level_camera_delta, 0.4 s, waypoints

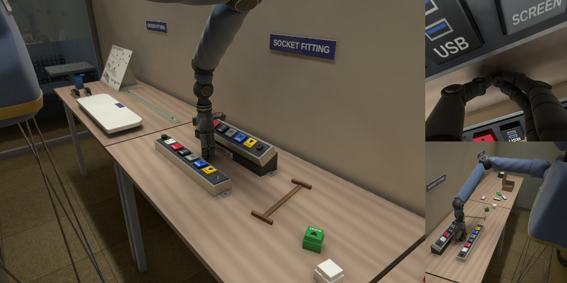R -47 590 1144, 0 100 0, 17 0 -99, 15, tips 0 -18 176, 15 20 178, -15 19 177. Base. Camera 1396, -2 43 90, 100 4 0

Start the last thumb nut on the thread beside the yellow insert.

R500500500500500500485t500512496i500489497m500491497 B500500500
